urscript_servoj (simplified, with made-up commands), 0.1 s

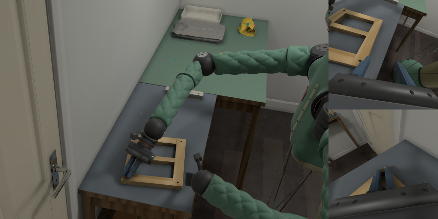R joints 77 9 -95 88 -124 31 25, 788 346 35, 31 74 -59, 92 -39 0, 12. L joints 97 89 -119 132 -58 36 -64, 516 318 66, 16 -77 -61, -98 -21 0, 70. Torso joints 599. Camera 435 1500 1156, 16 -81 -56, -97 -23 6
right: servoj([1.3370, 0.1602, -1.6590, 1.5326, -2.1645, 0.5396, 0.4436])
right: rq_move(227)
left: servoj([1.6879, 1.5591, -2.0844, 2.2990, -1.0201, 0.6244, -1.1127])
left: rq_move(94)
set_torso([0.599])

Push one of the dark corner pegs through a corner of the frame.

right: servoj([1.3399, 0.1559, -1.6637, 1.5273, -2.1520, 0.5442, 0.4381])
right: rq_move(255)
left: servoj([1.7142, 1.7010, -2.0390, 2.4108, -1.1590, 0.6312, -0.8959])
